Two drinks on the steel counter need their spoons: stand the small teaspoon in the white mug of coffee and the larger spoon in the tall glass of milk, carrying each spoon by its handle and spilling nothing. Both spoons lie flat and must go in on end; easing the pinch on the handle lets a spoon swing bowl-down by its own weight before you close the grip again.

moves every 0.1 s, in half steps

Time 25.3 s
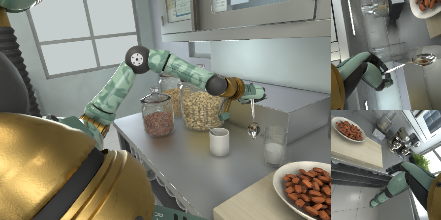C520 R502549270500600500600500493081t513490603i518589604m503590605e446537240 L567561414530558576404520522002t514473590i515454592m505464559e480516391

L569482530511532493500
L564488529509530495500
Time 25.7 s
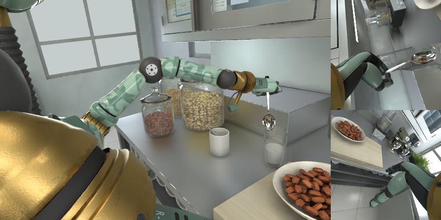C520 R503549270500600500600500493081t513490603i518589604m503590605e446537240 L582558420545553572411521541002t514473590i515454592m505464559e486525396

L533500514
L518502509501502498500
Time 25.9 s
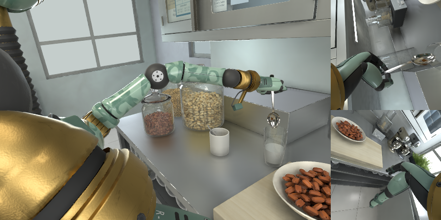C520 R503549270500600500600500493081t513490603i518589604m503590605e446537240 L585558421547552571412521542002t514473590i515454592m505464559e489529397

L506502505
L496502502
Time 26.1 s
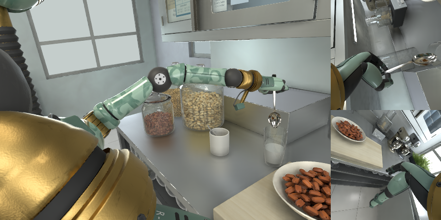C520 R503549270500600500600500493081t513490603i518589604m503590605e446538240 L587558422547552572412521542002t514473590i515454592m505464559e491532398

hold
hold
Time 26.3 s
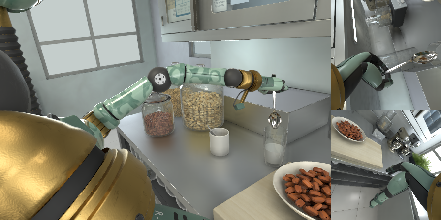C520 R502549270500600500600500493081t513490603i518589604m503590605e446538240 L587558422547552572412521542002t514473590i515454592m505464559e491532398

hold
hold
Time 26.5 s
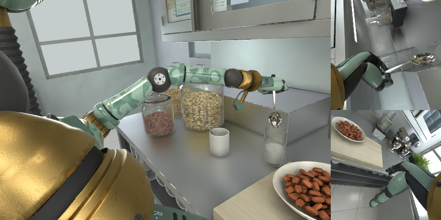C520 R502549270500600500600500493081t513490603i518589604m503590605e446537240 L586558422547552572412521543002t514473590i515454592m505464559e491532398

L498514506501502498500
L501528511503504497500
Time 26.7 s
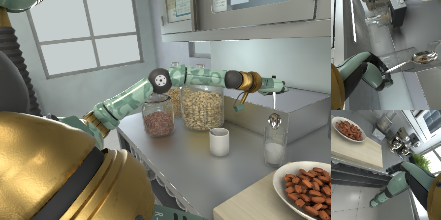C520 R502549270500600500600500493081t513490603i518589604m503590605e446537240 L587559422548551572412521543002t514473590i515454592m505464559e491533398

L501540511504504498500
L498552506504504498500
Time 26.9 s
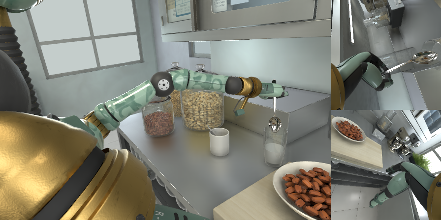C520 R503549270500600500600500493081t513490603i518589604m503590605e446537240 L588565424549549572413521545002t514473590i515454592m505464559e492535398

L495560503503504500500
L493566499501504498500
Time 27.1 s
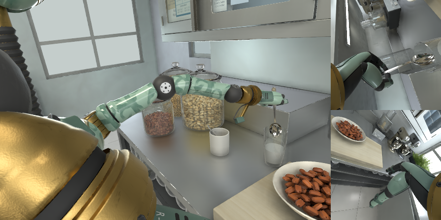C520 R503549270500600500600500493081t513490603i518589604m503590605e446537240 L589572424550549571414521547002t514473590i515454592m505464559e493538399

L494566498503504497500
L494564498
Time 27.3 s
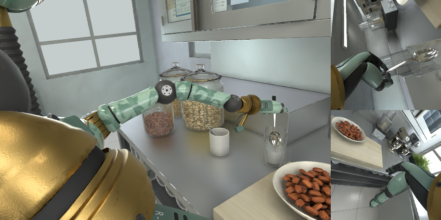C520 R502549270500600500600500493081t513490603i518589604m503590605e446537240 L589579424552548571415521548002t514473590i515454592m505464559e494543402

L491558498
L493548497
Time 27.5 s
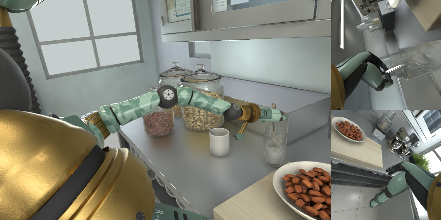C520 R503549270500600500600500493081t513490603i518589604m503590605e446537240 L589584423552548571415521548002t514473590i515454592m505464559e494547403

L494538498
L494526498
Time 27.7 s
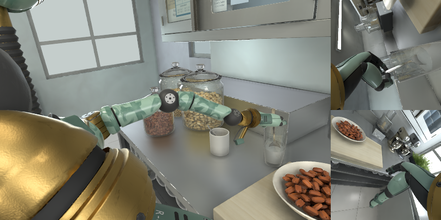C520 R503549270500600500600500493081t513490603i518589604m503590605e446537240 L589589423552548571415521548002t514473590i515454592m505464559e495550403

L493514499t500499499i500501499
Lt501500500i500501500
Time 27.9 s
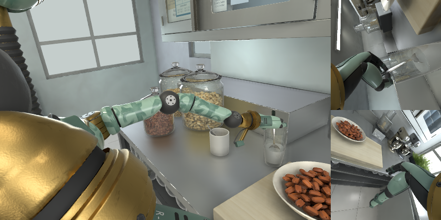C520 R503549270500600500600500493081t513490603i518589604m503590605e446537240 L589590423552547571415521548002t514473590i515454592m505464559e495551403

L492500501t500502500i500498500
Lt500503500i500497500
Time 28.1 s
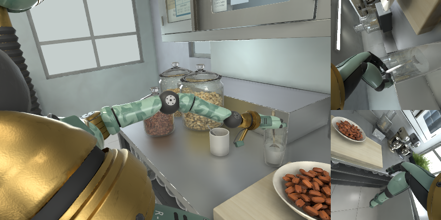C520 R502549270500600500600500493081t513490603i518589604m503590605e446537240 L589590423552548571415521548004t514474591i515453592m505464559e495551403

Lt499504500i499496499
Li499497500
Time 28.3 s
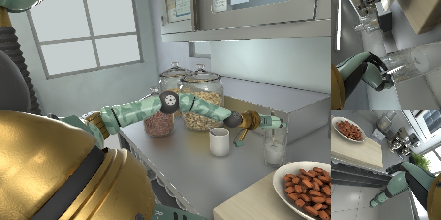C520 R502549270500600500600500493081t513490603i518589604m503590605e446537240 L589590423552548571415521548007t514476590i515450592m505464559e495551403

Lt500499500i499496500m500500502
Lt501498500
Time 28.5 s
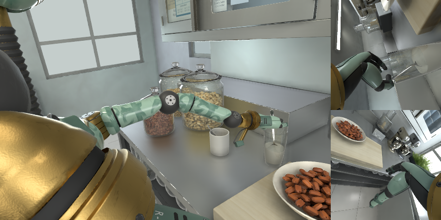C520 R503549270500600500600500493081t513490603i518589604m503590605e446537240 L589590423552547571415521548008t514476591i515448592m505464560e495551403

Lt501498500
Lm500500502
